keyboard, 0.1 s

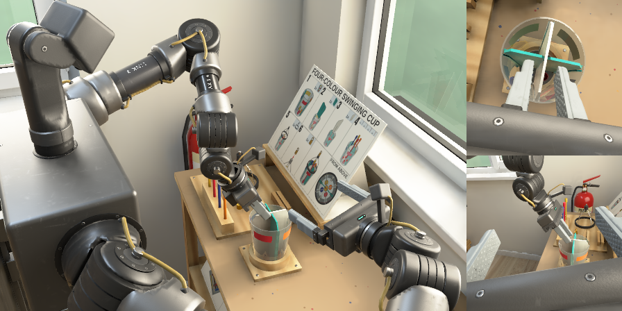R 150 580 784, -56 7 83, 82 -14 56, 110. L 59 789 1034, 53 83 17, 30 0 -95, 25. Base. Camera 947, -1 52 85, 100 2 0

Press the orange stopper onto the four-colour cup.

L> a4 r14 w5 e1
